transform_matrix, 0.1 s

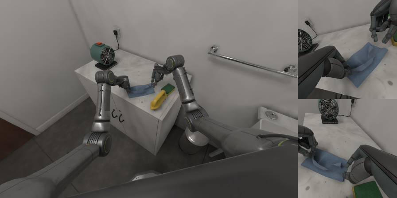R 712 -164 58, -16 33 -93, 99 7 -14, 5, tips 18 39 148, 19 72 150, 7 52 88, -12 48 79, -25 46 71. L 716 13 26, -8 -25 -96, -96 30 0, 0, tips 18 -48 149, 20 -64 150, 8 -52 88, -12 -48 79, -26 -47 71. Camera 133 -16 611, 63 -12 -77, -20 -98 0
right matrix: -0.019 0.988 -0.155 0.712 0.941 0.070 0.331 -0.164 0.338 -0.140 -0.931 0.058; gripper: 0.005; thumb: 0.018 0.039 0.148; index: 0.019 0.072 0.150; middle: 0.007 0.052 0.088; ring: -0.012 0.048 0.079; little: -0.025 0.046 0.071
left matrix: -0.285 -0.955 -0.076 0.716 -0.922 0.295 -0.252 0.013 0.263 -0.002 -0.965 0.026; gripper: 0.000; thumb: 0.018 -0.048 0.149; index: 0.020 -0.064 0.150; middle: 0.008 -0.052 0.088; ring: -0.012 -0.048 0.079; little: -0.026 -0.047 0.071

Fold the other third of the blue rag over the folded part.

right gripper: 0.006; index: 0.019 0.073 0.150; middle: 0.007 0.051 0.088
left thumb: 0.022 -0.084 0.132; index: 0.027 -0.028 0.132; middle: 0.008 -0.052 0.084; ring: -0.012 -0.048 0.075; little: -0.025 -0.047 0.068
